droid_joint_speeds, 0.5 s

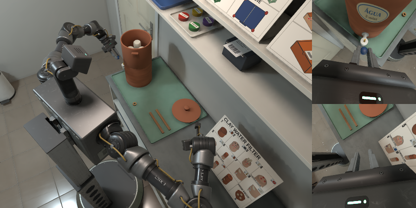R joints 133 94 -121 134 -71 12 -99, 368 -411 258, 30 40 -87, 80 -59 0, 26. L joints 90 47 -128 50 -34 59 -142, 619 454 131, 12 -63 -77, -98 -20 0, 21. Torso joints 846. Base. Camera -137 -631 1317, 43 39 -81, 68 -73 1

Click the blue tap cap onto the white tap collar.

[0.00, 0.00, 0.00, 0.00, 0.00, 0.00, 0.00, 0.76, -0.02, -0.01, 0.01, 0.00, 0.02, -0.01, 0.00, 1.00, 0.000, 0.000, 0.000, 0.000]
